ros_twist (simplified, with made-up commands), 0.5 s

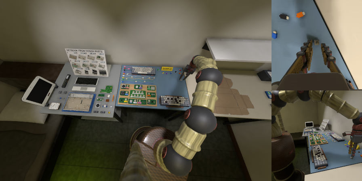R 809 15 50, -1 1 -100, -7 -100 0, 26. Base. Camera 38 221 919, 39 21 -90, 46 -89 0

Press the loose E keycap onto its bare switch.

twist: {linear: {x: 0.003, y: -0.001, z: -0.013}, angular: {x: -0.01, y: 0.00, z: -0.03}}
gripper: {position: 0.026}
cmd_vel: {linear: {x: 0.000, y: 0.000}, angular: {z: 0.000}}
